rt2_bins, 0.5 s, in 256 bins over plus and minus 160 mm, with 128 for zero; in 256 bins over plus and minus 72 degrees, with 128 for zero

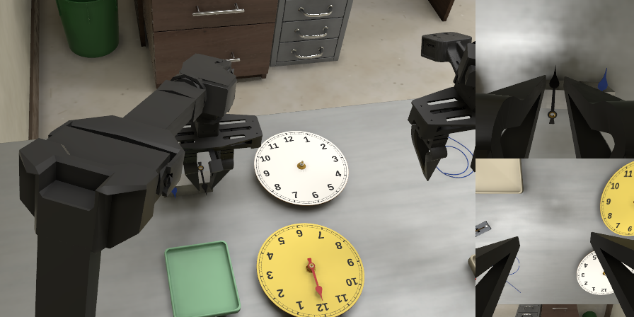R 285 -42 174, -7 1 -100, 0 100 1, 66. L 430 241 38, -6 3 -100, 6 100 3, 17. Camera -88 378 740, 60 -22 -77, -26 -96 6

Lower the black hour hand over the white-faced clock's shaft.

0 128 128 128 128 128 128 0 128 128 125 128 127 128 197
